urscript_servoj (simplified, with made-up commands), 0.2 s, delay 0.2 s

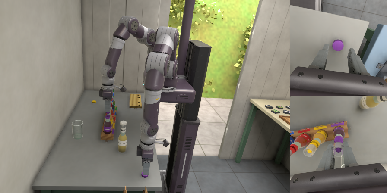R joints -44 50 5 103 0 23 44, 350 96 192, 0 -1 -100, 0 100 -1, 25. L joints 70 24 86 69 -41 1 -29, 141 414 48, -1 0 -100, 0 100 0, 49. Torso joints 825. Base. Camera 245 1191 744, -9 -92 -39, -99 6 8
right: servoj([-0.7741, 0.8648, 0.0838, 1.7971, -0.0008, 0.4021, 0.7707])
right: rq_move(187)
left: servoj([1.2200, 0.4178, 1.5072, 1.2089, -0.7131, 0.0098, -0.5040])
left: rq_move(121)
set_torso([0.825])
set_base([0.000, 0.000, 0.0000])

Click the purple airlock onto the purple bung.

right: servoj([-0.7732, 0.9336, 0.1063, 1.7559, 0.0009, 0.3503, 0.7682])
right: rq_move(214)
left: servoj([1.2180, 0.4210, 1.5040, 1.2085, -0.7120, 0.0108, -0.5031])
set_base([0.000, 0.000, -0.0001])
